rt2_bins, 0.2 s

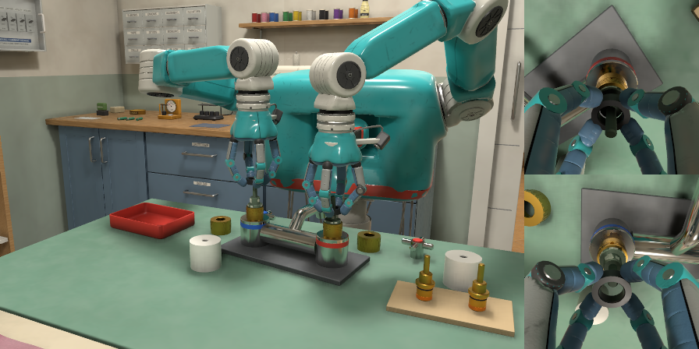R 476 -87 133, 0 0 -100, 80 59 0, 24, tips 0 -18 123, 19 0 123, 0 19 123, -19 0 123. L 514 69 108, 0 0 -100, 9 100 0, 25, tips 0 18 122, 19 0 123, 0 -20 123, -19 0 123. Base. Camera 1262 230 338, -91 -35 -23, -36 93 0

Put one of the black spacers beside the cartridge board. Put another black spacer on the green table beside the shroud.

0 133 116 144 128 128 124 236 128 128 128 128 128 128 128 128 128 128 128 128 128 130 151 128 128 128 236 128 128 128 128 128 128 128 128 128 128 128 128 128 128 128
